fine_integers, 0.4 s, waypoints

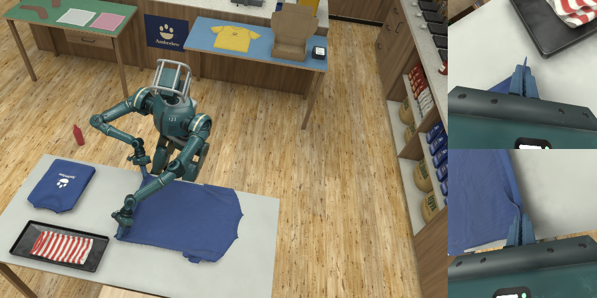R 349 -1 839, 39 49 -78, 20 -87 -45, 3. L 753 145 839, 69 7 -72, -25 -91 -33, 3. Base. Camera 1291 988 2618, -59 -29 -75, -51 86 7
34916,-57,83851,-25652,-1369,-5948,302,75302,14531,83921,-26714,5326,-10481,276,0,0,0

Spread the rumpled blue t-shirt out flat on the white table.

34522,338,84001,-24811,1735,-5453,523,75194,14848,84431,-27052,4275,-9596,0,7,-13,-1
